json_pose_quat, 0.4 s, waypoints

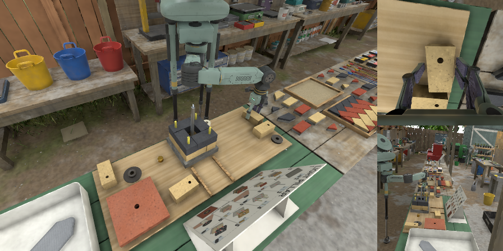R 585 285 56, 0 0 -100, -52 86 0, 69. Base. Camera 1303 -182 715, -70 9 -70, 12 99 1
{"arm": {"position": [0.585, 0.285, 0.056], "rotation": [0.002, -0.269, 0.963, 0.000], "gripper": 0.069}, "base": [0.000, 0.000, 0.000]}

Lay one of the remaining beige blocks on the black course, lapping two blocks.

{"arm": {"position": [0.585, 0.285, 0.052], "rotation": [0.003, -0.269, 0.963, 0.001], "gripper": 0.016}}
